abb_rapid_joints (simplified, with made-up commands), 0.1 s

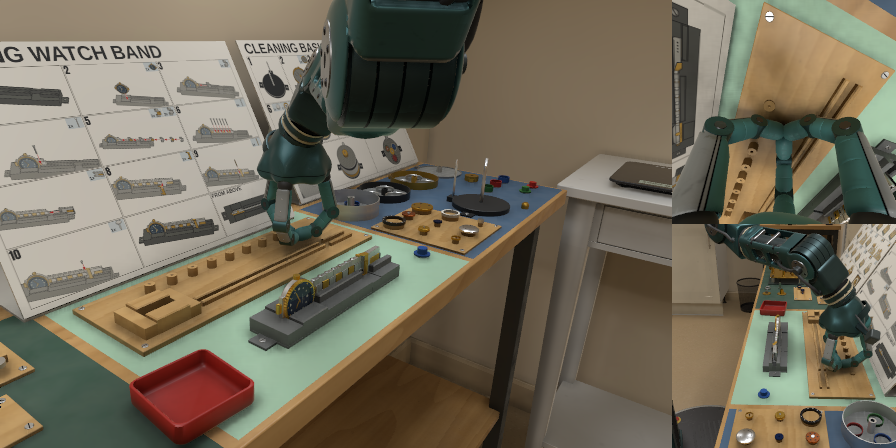R joints 66 29 61 27 -60 135, 328 -454 8, 0 0 -100, -88 47 0, 1, tips 0 -9 136, 7 4 136, -8 5 137. Torso joints 779. Base. Camera 88 206 295, 25 -90 -35, -96 -28 3
MoveAbsJ [66.2,29.3,61.0,27.3,-59.7,134.7], v10, fine, tool0;
g_MoveTo 0.6;
Set_thumb [0.0,-8.6,136.5];
Set_index [6.7,3.9,135.9];
Set_middle [-8.2,4.7,136.8];
Set_torso [778.7];
Set_base [0.0,0.0,0.0];

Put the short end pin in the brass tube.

MoveAbsJ [66.0,27.9,63.4,26.9,-60.6,135.4], v100, fine, tool0;
g_MoveTo 0.4;
Set_thumb [0.0,-6.7,135.6];
Set_index [5.2,2.6,134.4];
Set_middle [-5.3,2.8,135.0];
